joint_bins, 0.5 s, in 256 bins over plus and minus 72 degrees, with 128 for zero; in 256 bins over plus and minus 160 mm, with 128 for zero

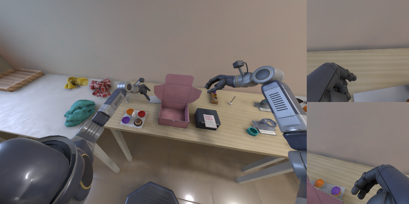R joints 33 77 -56 62 82 -68 23, 664 -133 215, -8 57 -82, 99 13 0, 26, tips 15 26 124, 23 67 125, 6 67 125, -10 40 66, -21 39 59. L joints 42 54 -52 63 57 -51 30, 691 248 53, 19 -58 -79, -95 -31 0, 70, tips 15 12 123, 15 -102 125, 6 -44 74, -10 -40 66, -21 -39 60. Torso joints 513. Base. Camera 112 25 578, 68 22 -70, 31 -95 0

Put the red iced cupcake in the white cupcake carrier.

128 128 128 128 128 128 128 69 128 128 128 128 128 128 128 128 128 128 128 128 128 128 128 124 122 128 121 127 137 123 185 128 128 128 128 128 128 128 128 128 128 128 128 128 128 128 128 128 128 128
